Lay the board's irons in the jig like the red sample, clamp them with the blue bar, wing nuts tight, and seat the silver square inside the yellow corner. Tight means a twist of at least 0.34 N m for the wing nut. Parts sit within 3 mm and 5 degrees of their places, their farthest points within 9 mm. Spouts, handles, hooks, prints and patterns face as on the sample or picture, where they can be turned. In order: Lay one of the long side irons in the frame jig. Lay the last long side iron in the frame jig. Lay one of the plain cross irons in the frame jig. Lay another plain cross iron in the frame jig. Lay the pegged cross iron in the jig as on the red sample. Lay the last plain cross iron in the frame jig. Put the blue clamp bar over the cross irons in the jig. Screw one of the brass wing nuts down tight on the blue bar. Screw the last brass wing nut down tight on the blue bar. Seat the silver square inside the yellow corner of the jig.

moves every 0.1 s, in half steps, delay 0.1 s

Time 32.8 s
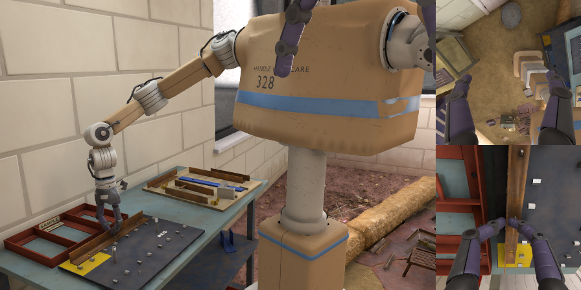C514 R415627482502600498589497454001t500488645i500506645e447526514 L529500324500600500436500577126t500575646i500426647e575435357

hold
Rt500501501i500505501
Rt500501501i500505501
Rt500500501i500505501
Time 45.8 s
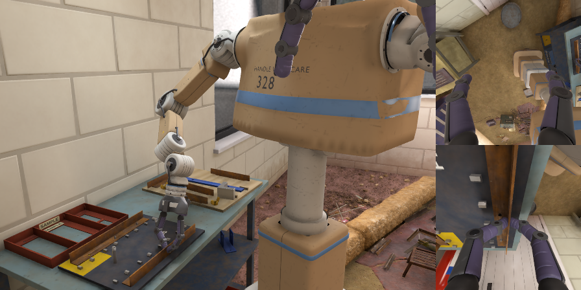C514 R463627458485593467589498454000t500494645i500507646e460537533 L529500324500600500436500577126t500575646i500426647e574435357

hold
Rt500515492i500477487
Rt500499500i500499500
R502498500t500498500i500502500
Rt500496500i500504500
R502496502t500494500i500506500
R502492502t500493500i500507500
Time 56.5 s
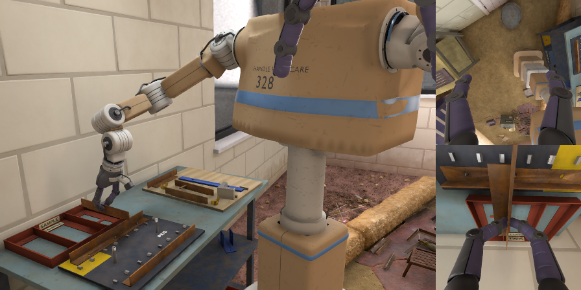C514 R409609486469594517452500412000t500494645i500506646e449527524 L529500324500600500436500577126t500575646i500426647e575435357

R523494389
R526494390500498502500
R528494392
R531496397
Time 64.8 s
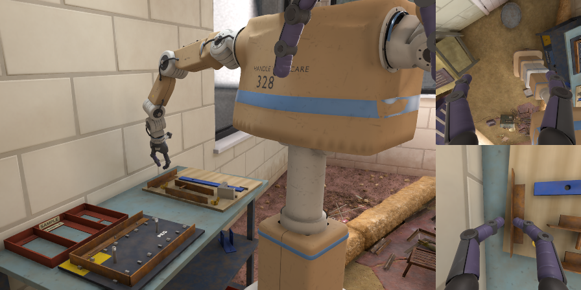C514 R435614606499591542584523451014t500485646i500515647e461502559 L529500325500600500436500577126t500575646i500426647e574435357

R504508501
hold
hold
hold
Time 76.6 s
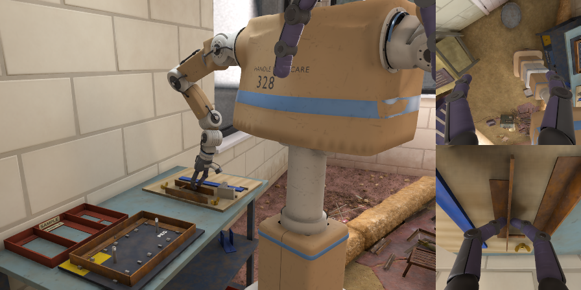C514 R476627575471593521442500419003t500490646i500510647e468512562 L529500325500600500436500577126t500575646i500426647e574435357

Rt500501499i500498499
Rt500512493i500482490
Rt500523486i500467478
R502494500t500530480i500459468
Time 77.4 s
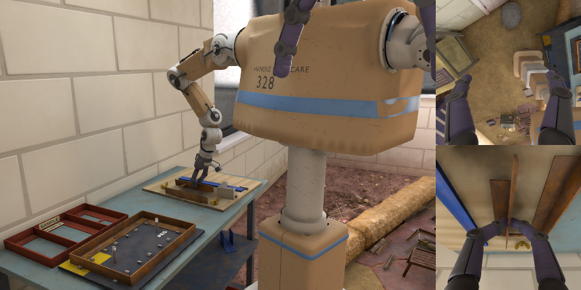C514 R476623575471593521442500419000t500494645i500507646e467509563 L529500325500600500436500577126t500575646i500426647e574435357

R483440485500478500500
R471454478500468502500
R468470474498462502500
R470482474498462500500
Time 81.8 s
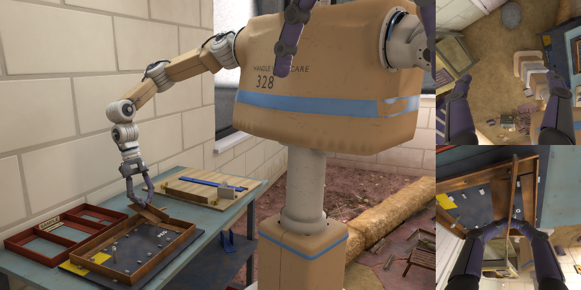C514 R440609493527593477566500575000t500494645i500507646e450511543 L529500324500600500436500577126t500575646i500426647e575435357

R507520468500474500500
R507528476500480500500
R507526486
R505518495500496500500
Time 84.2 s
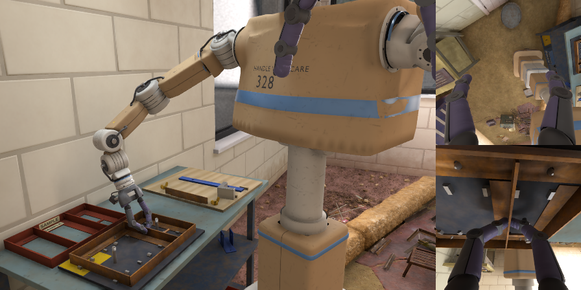C514 R441627485539590482545498589000t500495645i500507646e447526518 L529500325500600500436500577126t500575646i500426647e575435357

R497500503
R498500502
hold
hold
Rt500514493i500476487
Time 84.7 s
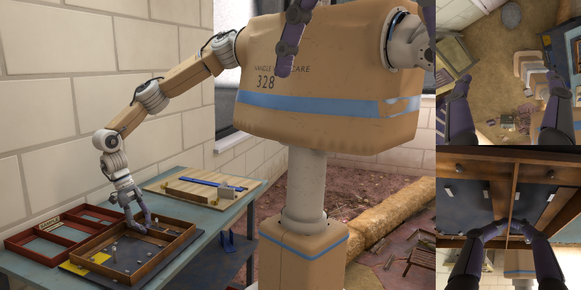C514 R440627485539590482545498590000t500495645i500507646e447526517 L529500324500600500436500577126t500575646i500426647e574435357

Rt500499500i500499500
R500498502t500498500i500502500
Rt500496500i500504500
R502496502t500494500i500505500
R504490501t500493501i500506500
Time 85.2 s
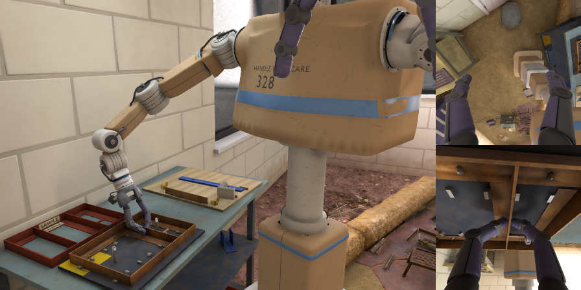C514 R440628485539590482545498589003t500491645i500511646e447526517 L529500324500600500436500577126t500575646i500426647e574435357

R504478501i500504501
R504462501
R501444506498500502500
R497432517500502508500
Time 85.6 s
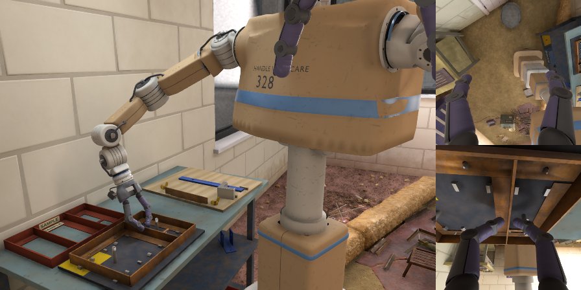C514 R440622485538591482545499589014t500485646i500515647e446523521 L529500324500600500436500577126t500575646i500426647e575435357

R491442535500504520500
R485458554502504530500
R481472565504504536500
R482482569508504537500
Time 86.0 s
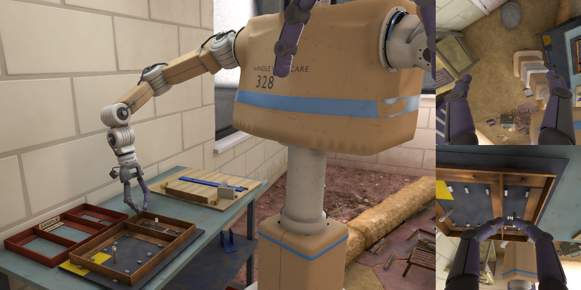C514 R436612494521596483546506588014t500485646i500515647e448513538 L529500325500600500436500577126t500575646i500426647e575435357

R487490572511504534500
R491496580515504534500
R499498582517504531500
R507496589521506530500
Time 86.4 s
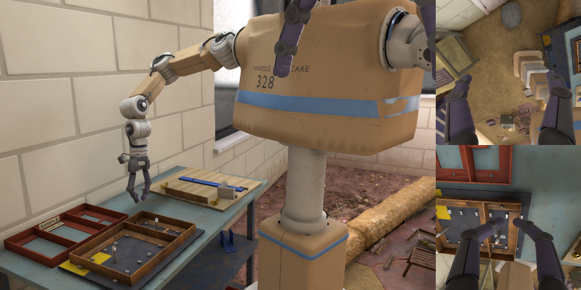C514 R432610511495600492547510588014t500485646i500515647e454504552 L529500324500600500436500577126t500575646i500426647e574435357

R523496595522506528500
R537498596523506524500
R554498591521506514500
R569498581515506503500
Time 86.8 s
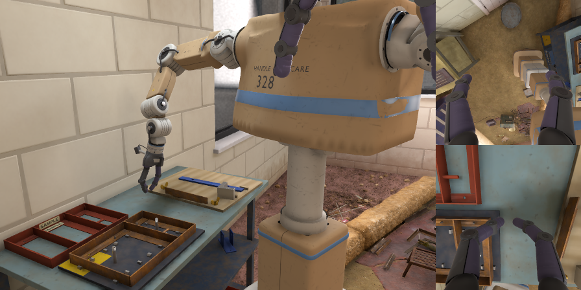C514 R437610532476597509550504587014t500485646i500515647e460497559 L529500325500600500436500577126t500575646i500426647e574435357

R581498571507506494500
R589498563502504491500
R591500552498502492500
R589504542495502495500
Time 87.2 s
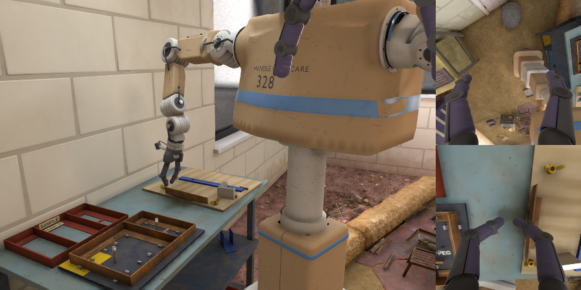C514 R455610548481597515553498585014t500485646i500515647e463491563 L529500325500600500436500577126t500575646i500426647e574435357

R574514529493502497500
R558520520496502499500
R533520509
R515518503
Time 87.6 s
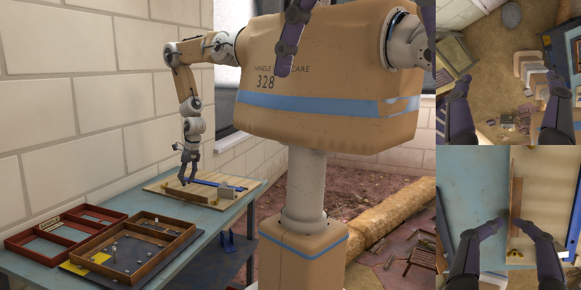C514 R469614554483598512554499584014t500485646i500515647e464492564 L529500325500600500436500577126t500575646i500426647e574435357

R508510500
hold
hold
hold
R490500508
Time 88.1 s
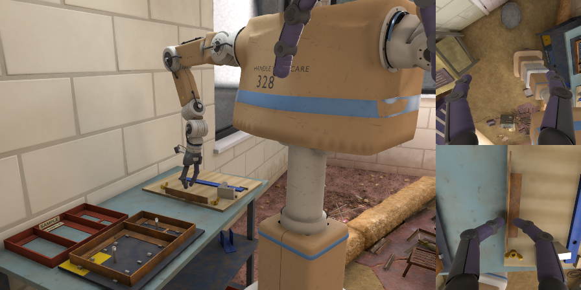C514 R470616554483598512554500584014t500485646i500515647e464495563 L529500325500600500436500577126t500575646i500426647e574435357

R475504518
R468504521
R468504521
R473504518
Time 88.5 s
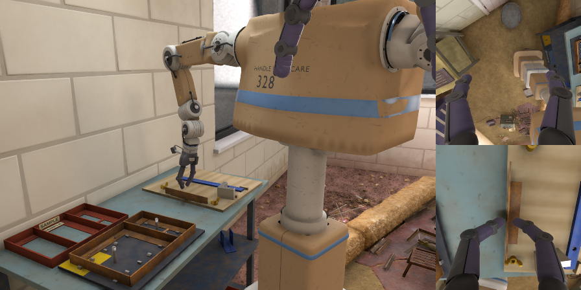C514 R465617557483598511554500584014t500485646i500515647e464494563 L529500325500600500436500577126t500575646i500426647e574435357

R483502514
R493506508
R498516502
R502526500
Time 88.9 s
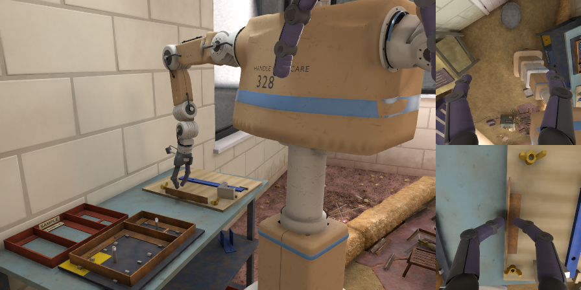C514 R460619560483598512554500584014t500485646i500515647e464495563 L529500325500600500436500577126t500575646i500426647e574435357

R502530500t500505500i500494500
R504526499
R504516499t500505500i500494499
R504506499t500505500i500494499
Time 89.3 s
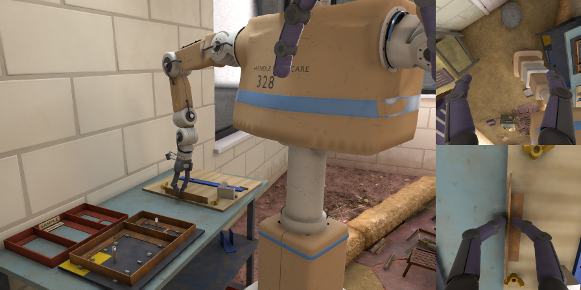C514 R460626560483598511554500584007t500488646i500512647e463501562 L529500325500600500436500577126t500575646i500426647e574435357

R504502499t500505500i500494500
Rt500503500i500499500
Rt500511494i500483491
Rt500522486i500468478
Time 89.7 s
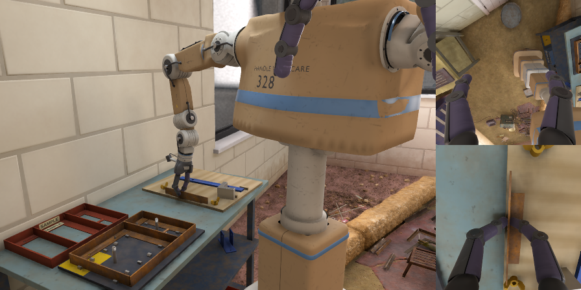C514 R460627560483598512554500584000t500492647i500509647e463502562 L529500324500600500436500577126t500575646i500426647e574435357

Rt500529480i500458467
R502494502
R502480502
R502462500
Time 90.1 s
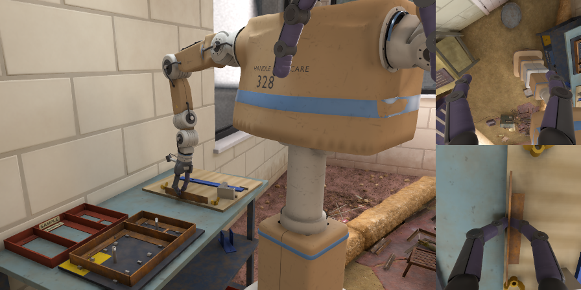C514 R460627560483598512554500584000t500494645i500507646e463502562 L529500325500600500436500577126t500575646i500426647e574435357

R499444496
R490432490
R465432471
R442444451e508460507
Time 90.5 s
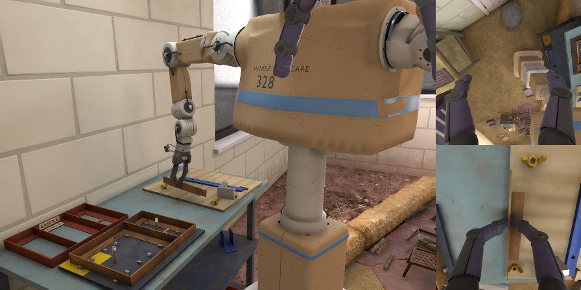C514 R458615559483598512554499584000t500494645i500507646e464492563 L529500325500600500436500577126t500575646i500426647e574435357

R429464435500498500500
R425482428
R429492425500498500500
R435496418
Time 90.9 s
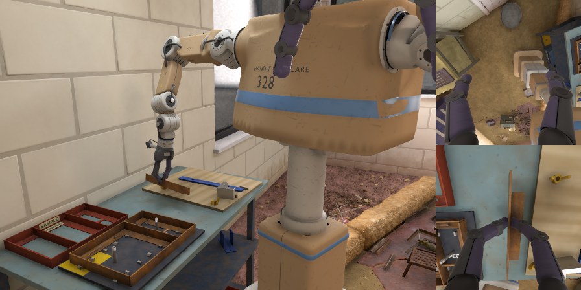C514 R442609544482598511553500585000t500494645i500507646e463489563 L529500324500600500436500577126t500575646i500426647e574435357

R442496412500498500500
R448496409500496500500
R457496403
R464496401500498500500
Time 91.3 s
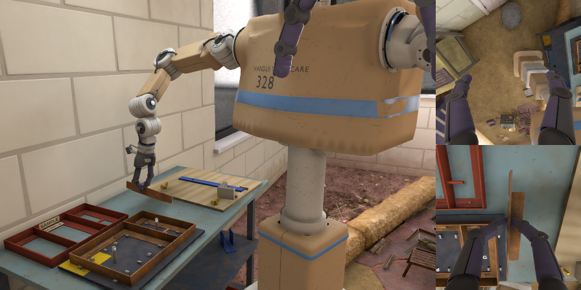C514 R429609524482598510551500586000t500494645i500507646e457501556 L529500324500600500436500577126t500575646i500426647e574435357

R475496401
R484496395500498500500
R493494391
R501494391502496500500e468536407
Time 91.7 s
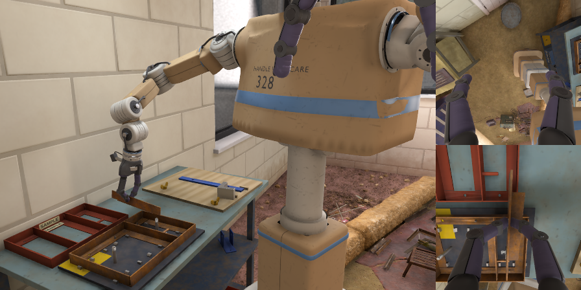C514 R424609502482598510550500587000t500494645i500507646e450512542 L529500324500600500436500577126t500575646i500426647e574435357

R512496393e473528403
R521496397500498502500e477516403
R527496398e478502398
R533496397500498500500e481492392
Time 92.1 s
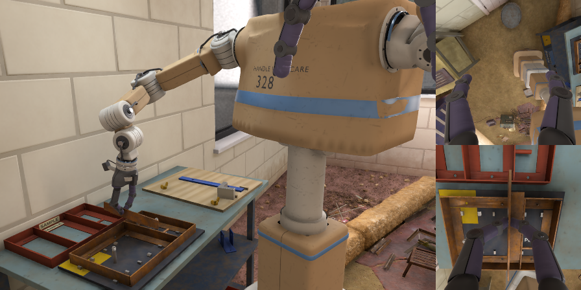C514 R426609478482598510548500588000t500494645i500507646e444518522 L529500324500600500436500577126t500575646i500426647e575435357

R537502406e490488396
R537510416500498500500e499490402
R529522436e508504425
R522530459e514516450
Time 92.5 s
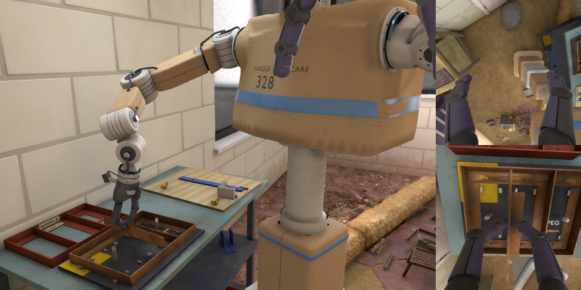C514 R433611458481598510547500588000t500494645i500507646e442517500 L529500324500600500436500577126t500575646i500426647e575435357

R513528483
R505520497
R502510502
hold
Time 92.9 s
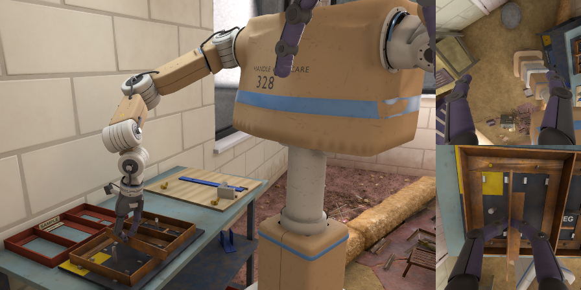C514 R435617455481598511547499588000t500494645i500507646e445520492 L529500324500600500436500577126t500575646i500426647e575435357

hold
hold
R500504500508500500500
R500510500515502501500
R502512500513502503500
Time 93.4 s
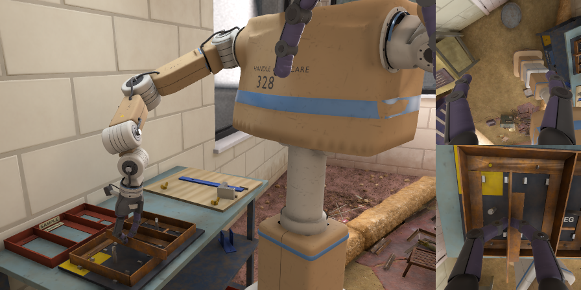C514 R435618455481597513547498588000t500494645i500507646e446521490 L529500324500600500436500577126t500575646i500426647e575435357

R502510500
R506506499
R508502500
R506502501498500498500
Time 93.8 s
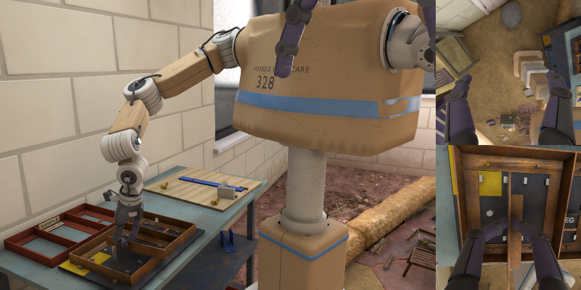C514 R435621454480596518548493588000t500495645i500507646e448523485 L529500324500600500436500577126t500575646i500426647e575435357

R502506502494500493500
R500512502496500493500
R499518504497500495500
R501518504
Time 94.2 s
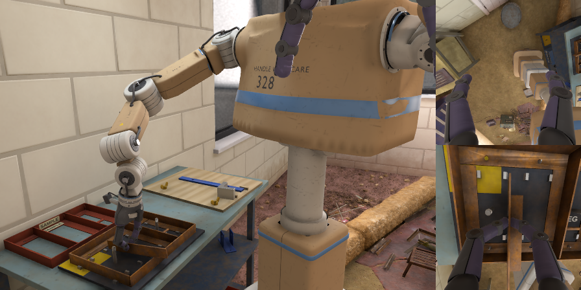C514 R436623454484597516548493588000t500495645i500507646e448523486 L529500324500600500436500577126t500575646i500426647e575435357

R501516504t500526483
R501520504t500527482i500459469
R501522506
R499522506
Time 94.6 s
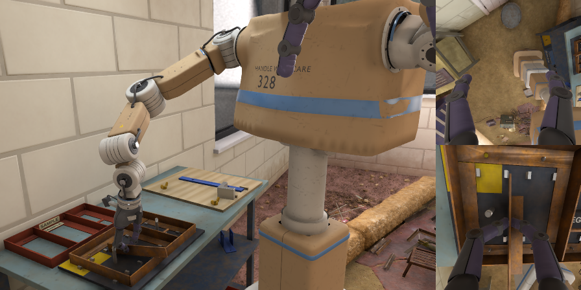C514 R435625454485598515548494588000t500496644i500508645e449524486 L530500324500600500436500577126t500575646i500426647e574435357

R498520509
R498520509
hold
hold
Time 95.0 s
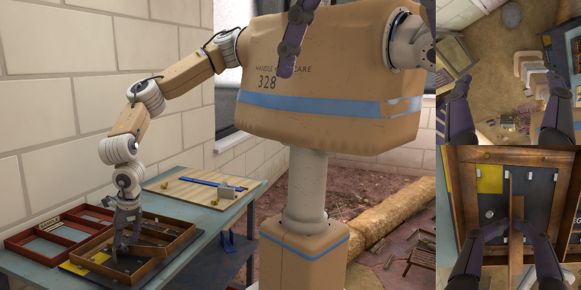C514 R435625454485598515548494588000t500497643i500509645e449524486 L530500324500600500436500577126t500575646i500426647e574435357

hold
R502506510501500504500
R500492510503500505500
R490474512506502511500
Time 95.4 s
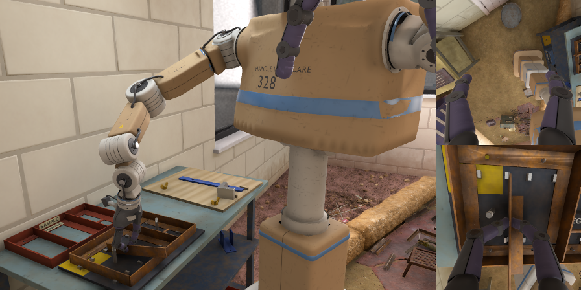C514 R435625454484598516547494588000t500496644i500508645e448524486 L529500324500600500436500577126t500575646i500426647e574435357

R481458514507502515500
R473466518505502513500
R466484522504502511500
R469494517506500509500
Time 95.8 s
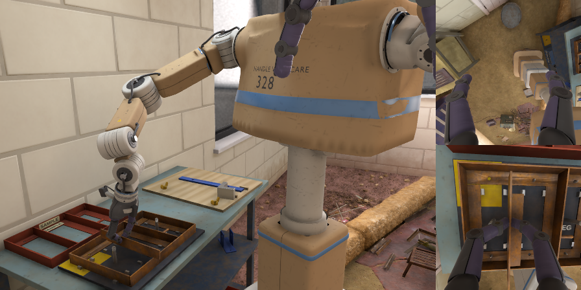C514 R429619457476595520549494587000t500496644i500508645e447521487 L529500324500600500436500577126t500575646i500426647e575435357

R476496511504500507500
R489496506
hold
R502494502
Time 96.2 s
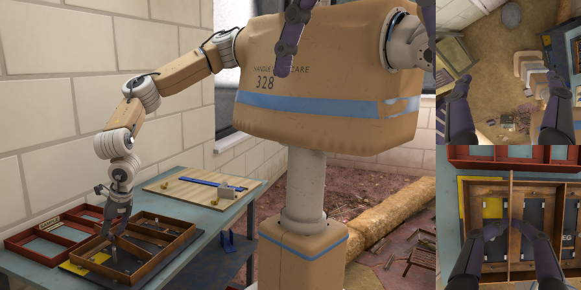C514 R424619459472594522550495587000t500495644i500508645e447521487 L529500324500600500436500577126t500575646i500426647e575435357

hold
R502496502500500498500
R503502503497500486500
R501508504495500477500
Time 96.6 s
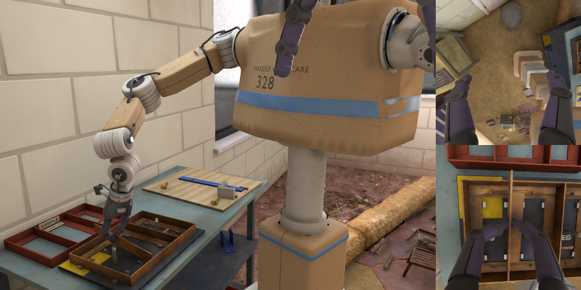C514 R425619459474594522550494587000t500495644i500508645e447521487 L529500324500600500436500577126t500575646i500426647e575435357

R504506501496500482500
R508502498496500493500
R506502501497500495500
R503508503496500491500
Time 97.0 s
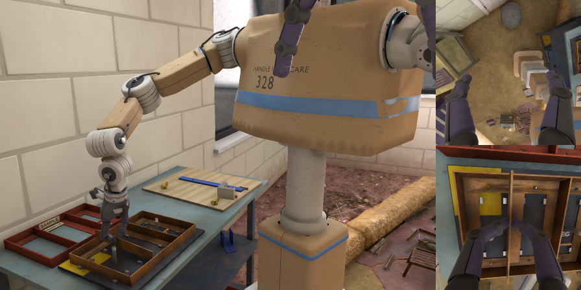C514 R425621459485597519549491587000t500495644i500508645e446521487 L529500324500600500436500577126t500575646i500426647e575435357

R500514502494500491500
R500518502496500493500
R502518502
R502514502
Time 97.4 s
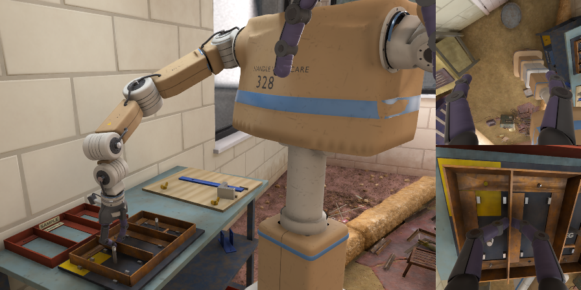C514 R425625460490598517548490587000t500495644i500508645e447522487 L529500324500600500436500577126t500575646i500426647e575435357

R502508502
R501504504
R499500504498500500500
R499500504
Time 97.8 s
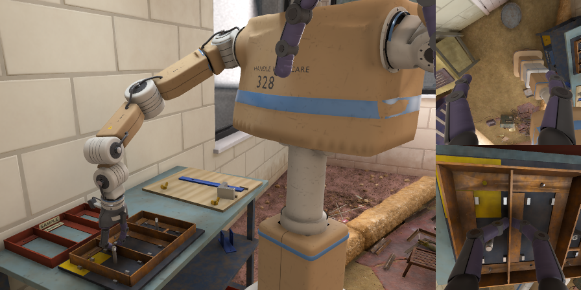C514 R425628459490598516548490587000t500496644i500508645e449524486 L529500324500600500436500577126t500575646i500426647e575435357

R499502504
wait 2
Rt500521487i500466479
R501500504t500507497i500487495
Rt500499500i500501500
R501498504t500497500i500503500
